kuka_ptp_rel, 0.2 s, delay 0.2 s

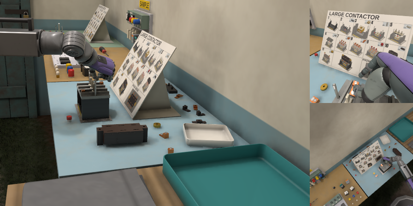R joints -7 91 124 45 -64 -18, 701 238 128, -22 53 -82, 90 43 4, 6, tips 15 30 122, 15 66 123, 6 36 87, -9 31 78, -18 32 70. Torso joints 618. Base. Camera 987 -987 479, -6 94 -34, 99 8 5

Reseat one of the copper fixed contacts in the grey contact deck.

PTP_REL {A1 -0.10, A2 -0.84, A3 0.1, A4 0.24, A5 0.67, A6 -0.58}
GRIP(4.5)
SET_thumb({thumb_x -0.1, thumb_y 1.6, thumb_z 0.0})
SET_index({index_x 0.1, index_y -2.3, index_z -0.2})
